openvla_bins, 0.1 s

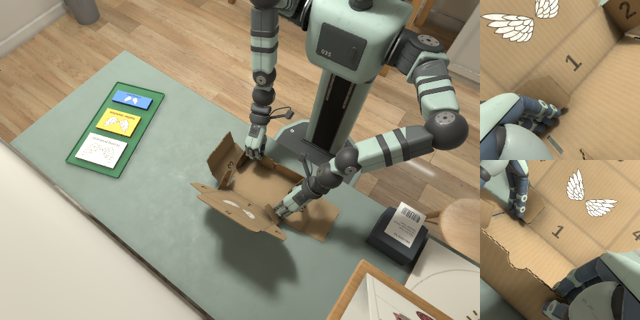R 70 -15 1120, 22 60 77, -52 73 -43, 0, tips 13 38 103, 17 47 104, 3 47 105, -10 47 101. L 149 121 1064, -6 13 99, 72 -68 13, 81, tips 12 10 103, 18 -89 104, 3 -90 105, -10 -90 102. Base. Camera 1878, -3 -48 -88

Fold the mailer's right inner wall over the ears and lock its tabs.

128 128 128 128 128 128 0 128 128 128 128 128 128 128 128 128 128 128 128 138 129 125 128 128 128 255 128 128 128 128 128 128 128 128 128 128 128 128 128 128 128
